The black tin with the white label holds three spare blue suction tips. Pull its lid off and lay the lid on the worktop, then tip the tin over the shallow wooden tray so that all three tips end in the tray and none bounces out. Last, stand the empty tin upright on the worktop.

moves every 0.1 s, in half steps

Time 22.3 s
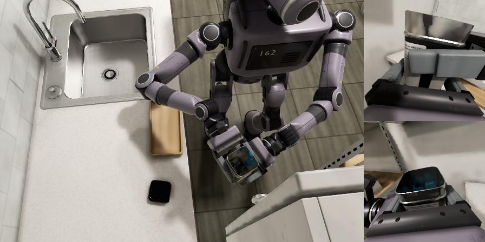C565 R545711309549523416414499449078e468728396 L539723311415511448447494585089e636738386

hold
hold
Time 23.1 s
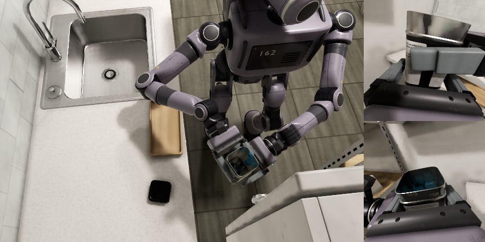C565 R545711309550523416414499449078e468728396 L541723312415511448448494585094e638739386

L539500525
L557500535
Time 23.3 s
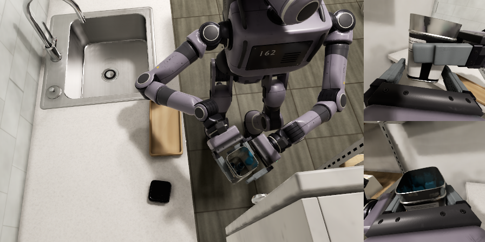C565 R545711309550523416414499449078e468728396 L546723315415511448447495585094e642742387

L572500543
L579500550
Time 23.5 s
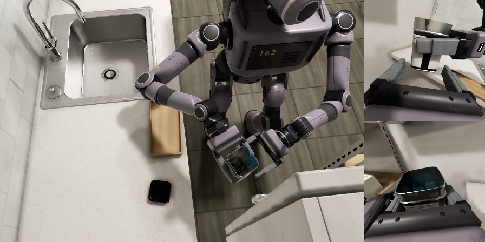C565 R545711309550523416414499449078e468728397 L554723320415511448447495585094e649746388

L577500548
L567500542
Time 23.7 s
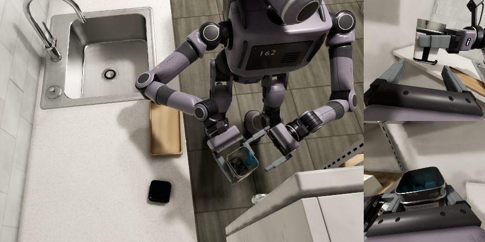C565 R545711309550523416414499449078e468728397 L560723324415511448447495585094e657750391

L547500529
L528500520
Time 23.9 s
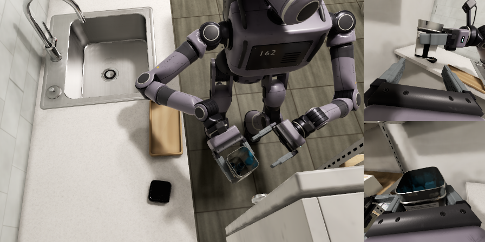C565 R545711309550523416414499449078e468728397 L566723327415511448447495585094e662752393

L512500508
L503500503
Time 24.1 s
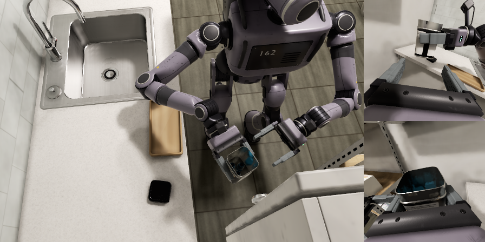C565 R545711309550523416414499449078e468728396 L567723328415511448448495585094e664753393

hold
hold
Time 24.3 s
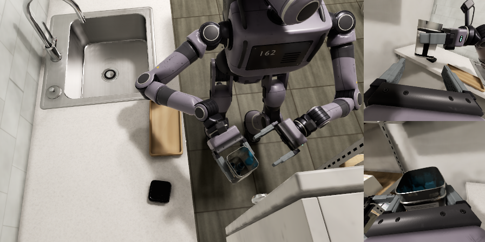C565 R545711309550523416414499449078e468728396 L567723328415511448448495585094e664753393

R492496506494498495500
R478496512490494491500
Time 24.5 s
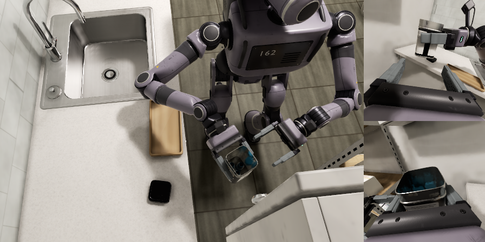C565 R544710309550521416414500448078e467728398 L567723328415511448448495585094e664753393

R463502517488494489500
R453506519491498492500
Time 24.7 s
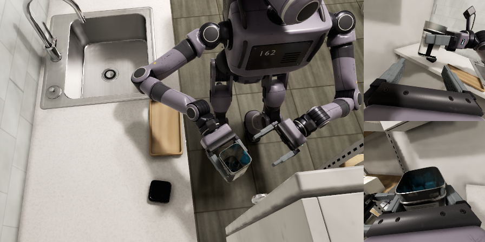C565 R539711311553514417416501446078e463728403 L567723328415511449448495585094e664753393

R447512522494500495500
R442512526493500496500
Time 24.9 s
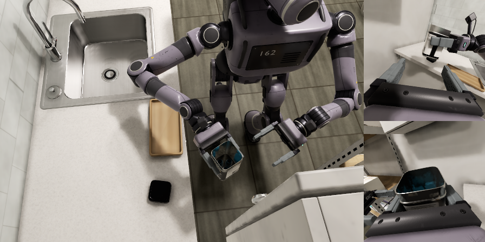C565 R534712314554511416416501446078e459726409 L567723328415511449448495585094e664753393

R438514527493500496500
R435514527494500495500
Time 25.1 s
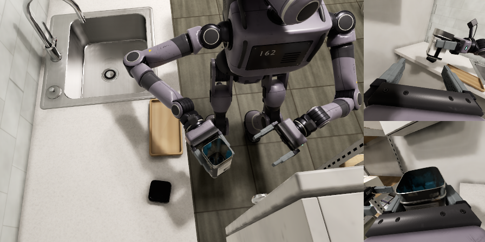C565 R527714317554508416416501446078e455723417 L567723328415511449448495585094e664753393

R433514526494500495500
R436516526493500496500
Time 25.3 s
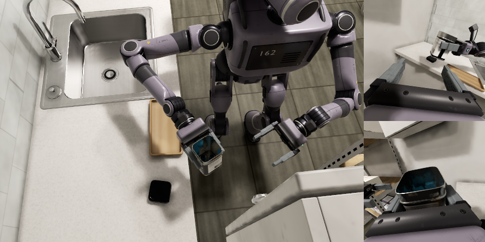C565 R520715320554506416416501446078e453717425 L567723328415511449448495585094e664753393

R433516529494502497500e489448563 Le500502500
R428516532494504497500
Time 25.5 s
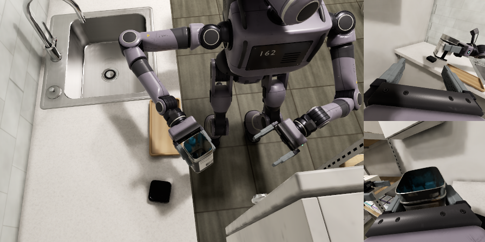C565 R513717323554504416416500446078e451711432 L567723328415511449448495585094e664753393

R421510534497504497500
R421514534503504503500
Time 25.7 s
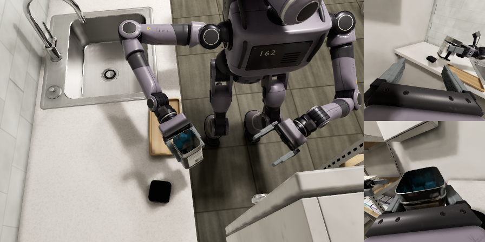C565 R505719327553503415415500447078e451705438 L567723328415511449448495585094e664753393

R422512532507502507500
R419510530512502508500
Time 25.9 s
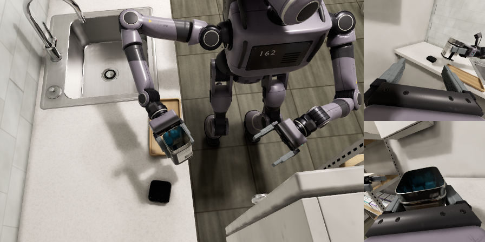C565 R499720330552506415415500448078e452697444 L567723328415511448448495585094e664753393

R434496513502490507500e513450506
R456476495486470504500e501492472
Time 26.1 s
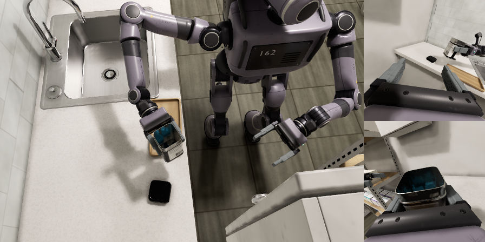C565 R490719332557509418418497443078e454691445 L567723328415511448448495585094e664753393

R466482496485454502500e499506448
R465502514495446506500e503502438
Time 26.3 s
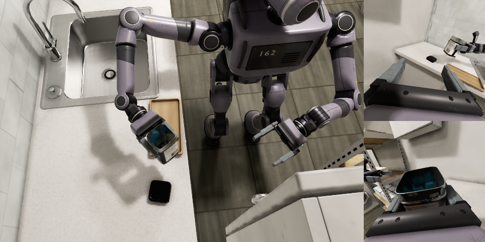C565 R488718331567506426427494432078e454691440 L567723328415511448448495585094e664753393

R469520528492450515500e504504442
R472534531481458524500e502514453
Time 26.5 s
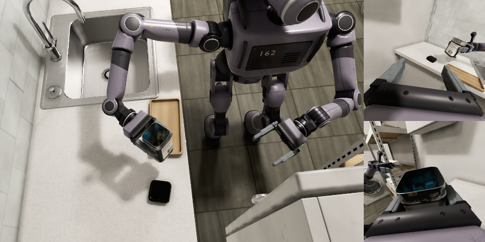C565 R484721335582510443445488418078e454691434 L567723328415511448448495585094e664753393

R479540527469468531500e501514460
R484538521459474533500e505504467
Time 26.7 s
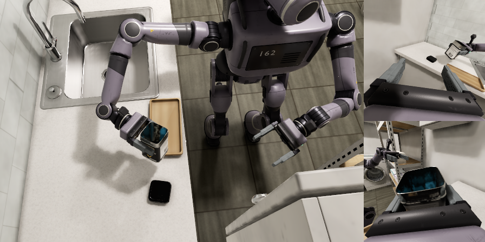C565 R481725338587513452457471415078e454693429 L567723328415511448448495585094e664753393

R491536516456478533500e507498468
R492534515456478533500e510492468
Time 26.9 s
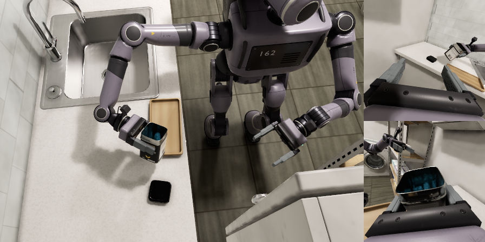C565 R480729339589516457468453417078e455693426 L567723328415511448448495585094e664753393

R494534513455480532500e511488467
R495534512452480532500e513488468
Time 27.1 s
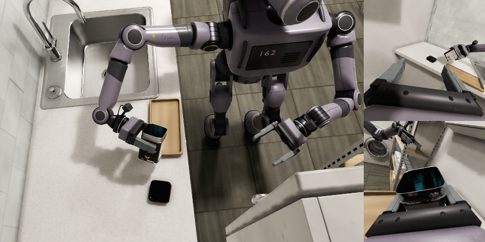C565 R480732340590519460478441422078e456692423 L567723328415511448448495585094e664753393

R498532509451482531500e515484468
R502530507451484531500e516482471
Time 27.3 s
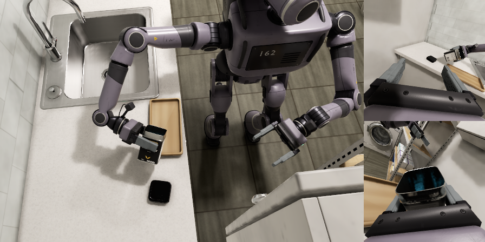C565 R480737341590522463493423436078e458690419 L567723328415511448448495585094e664753393

R503530506451486531500e516482474
R506528505449484529500e516484477
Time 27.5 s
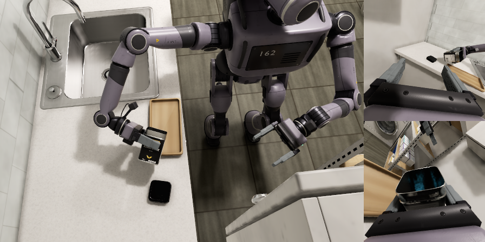C565 R480740342590525464505413451078e459689417 L567723328415511448448495585094e664753393

R509528505449484527500e513488480
R512526505447486525500e505494491
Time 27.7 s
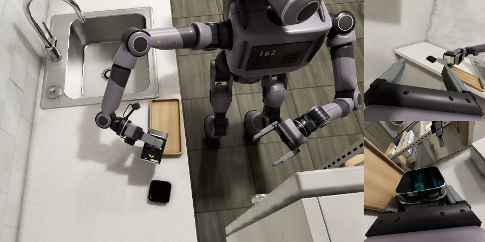C565 R481743342590526465515406469078e461687414 L567723328415511448448495585094e664753393

R510522509449486524500e503496497
R509516511452486524500e497498506
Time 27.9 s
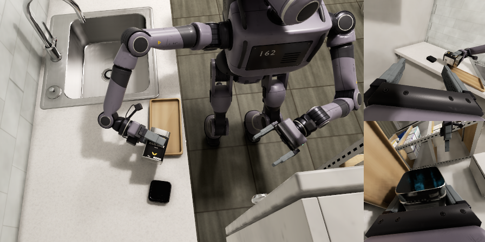C565 R482745343589527464524404488078e461687414 L567723328415511448448495585094e664753393

R509512508460488518500e495502512
R506508508469492513500
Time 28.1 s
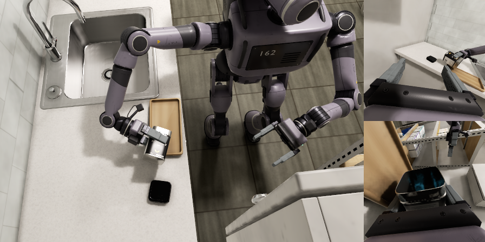C565 R483746344589527464530405502078e460687415 L567723328415511448448495585094e664753393

R503508508476496508500
R503504508478498507500e500496503
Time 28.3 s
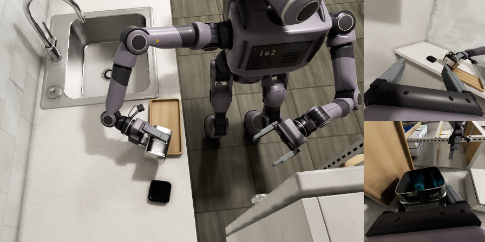C565 R483747345589527463533406510078e460688417 L567723328415511448448495585094e664753393

R503502506480498504500e504494498
R502500504485500502500
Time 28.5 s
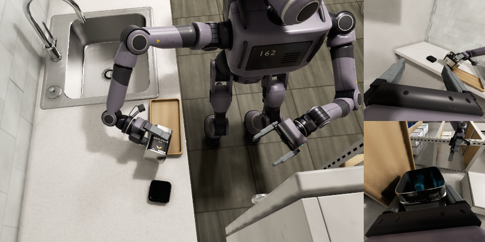C565 R484747346589525462534408517078e460687416 L567723328415511448448495585094e664753393

R502500504489500501500
R500500506492500503500
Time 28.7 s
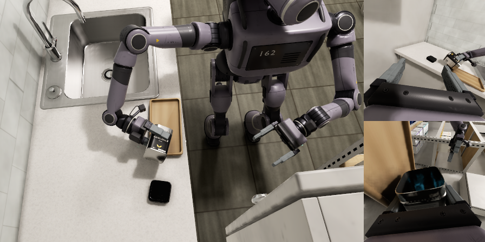C565 R484748346589524461534408521078e459688417 L567723328415511448448495585094e664753393

R500500503493500502500
R501500501493500502500
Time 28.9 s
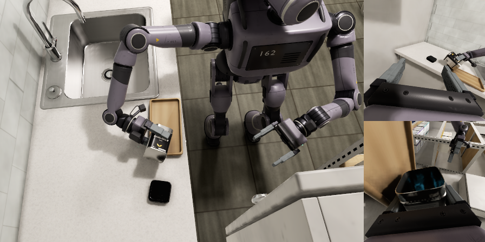C565 R484748346588524460535409522078e459687418 L567723328415511448448495585094e664753393

R500500503492500500500
R500500503493500502500
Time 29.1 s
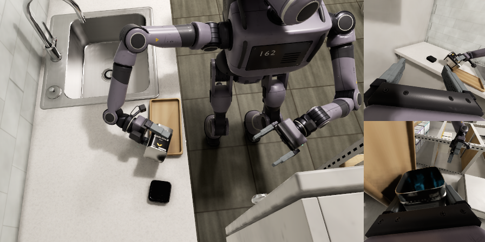C565 R484748347588523459535410525078e459688419 L567723328415511448448495585094e664753393

R500500503493500502500
R502500504493500502500
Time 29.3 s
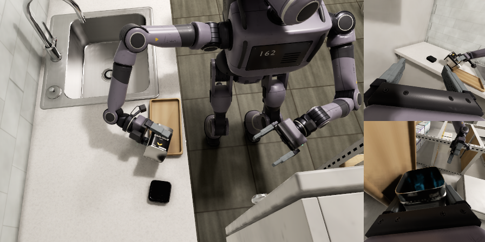C565 R484748347588523459536411528078e459688419 L567723328415511448448495585094e664753393

R502498504492500500500
R500498503492500500500
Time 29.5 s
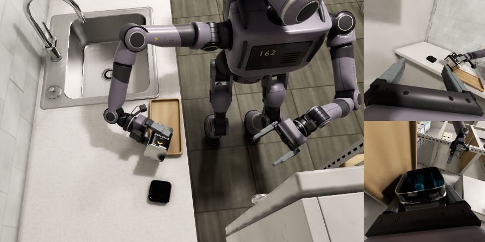C565 R484748347588522458536412530078e458688420 L567723328415511448448495585094e664753393

R500498503493500502500
R500498503493500502500
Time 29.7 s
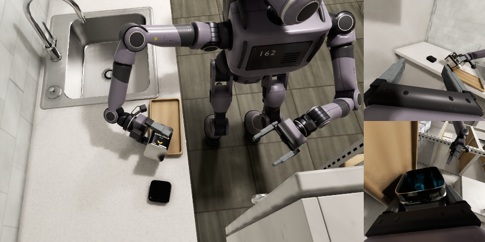C565 R484748348588521457537413532078e458688420 L567723328415511448448495585094e664753393

R500498503493500502500
R500498503492500500500
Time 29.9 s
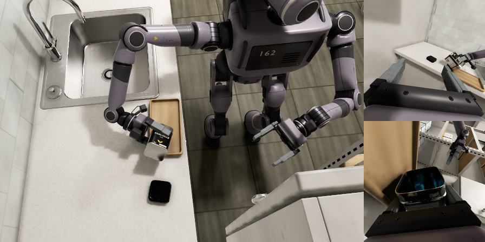C565 R484748348588521457537414535078e458688421 L567723328415511448448495585094e664753393

R502498504492500500500
R502498504493500502500
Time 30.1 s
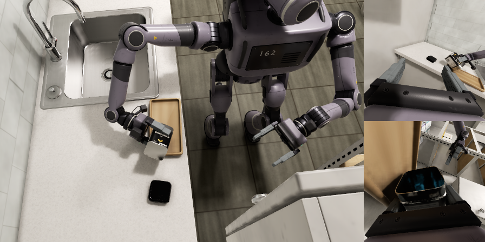C565 R484747348588520456537415537078e458689422 L567723328415511448448495585094e664753393

R500500503493500502500
R500498503493500502500
